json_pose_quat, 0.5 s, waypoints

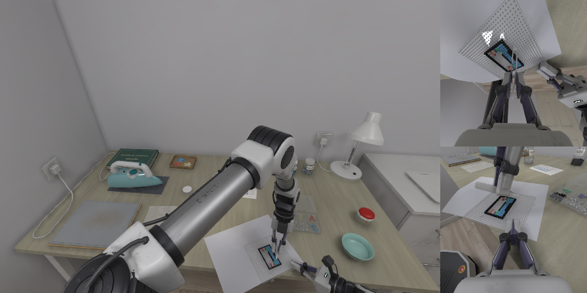R 571 196 21, -10 94 -34, 99 10 0, 0. L 543 263 68, -32 -21 -92, 54 -84 0, 9. Camera 112 70 791, 53 65 -54, 77 -64 0
{"right": {"position": [0.571, 0.196, 0.021], "rotation": [0.428, -0.549, -0.607, -0.384], "gripper": 0.000}, "left": {"position": [0.543, 0.263, 0.068], "rotation": [0.056, 0.941, 0.279, -0.186], "gripper": 0.009}}

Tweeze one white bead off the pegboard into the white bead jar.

{"right": {"position": [0.571, 0.196, 0.018], "rotation": [0.425, -0.551, -0.609, -0.382]}, "left": {"position": [0.546, 0.352, 0.090], "rotation": [-0.147, 0.952, 0.223, -0.147], "gripper": 0.006}}
